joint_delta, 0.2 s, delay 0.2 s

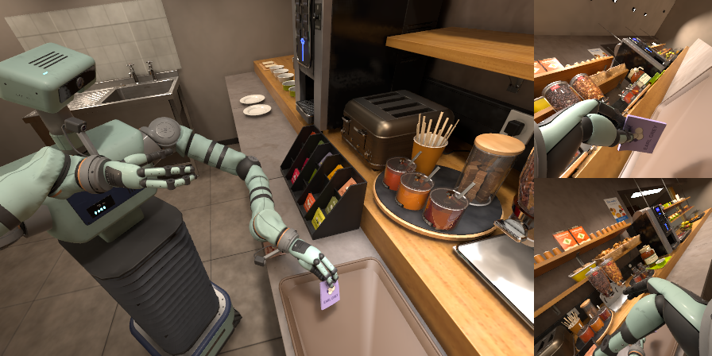R joints 107 61 -61 133 -164 75 -35, 452 34 1257, 29 94 -18, 95 -30 0, 81, tips 13 -10 103, 18 89 104, 3 90 105. L joints 56 39 -48 86 2 -53 89, 705 142 924, 67 -5 -74, -74 6 -67, 0, tips 14 -39 105, 20 -50 105, 6 -50 105. Torso joints 217. Camera 811 -168 1478, -50 63 -60, 83 55 -11

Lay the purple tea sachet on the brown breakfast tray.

R500500500501500500500500 L487452494396385610521500t499497499i499502499m500501499
